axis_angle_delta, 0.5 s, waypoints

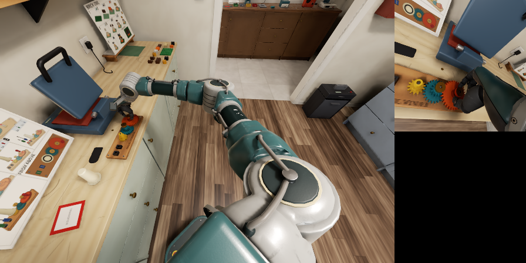R 695 -110 67, 1 -1 -100, 89 46 0, 15, tips 16 26 123, 15 67 125, 7 45 63, -10 43 56, -22 42 51. Base. Camera 110 -53 573, 45 -40 -80, -66 -75 0

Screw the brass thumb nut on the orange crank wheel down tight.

position: 0.2 -0.1 -0.1; rotation: 0.01 0.01 1.00 44.3; gripper: 1.6; thumb: -0.1 0.0 0.1; index: 0.0 0.1 0.0; middle: 0.0 -0.2 0.8; ring: 0.0 -0.2 0.6; little: 0.0 -0.2 0.5
base: 0.0 0.0 0.0
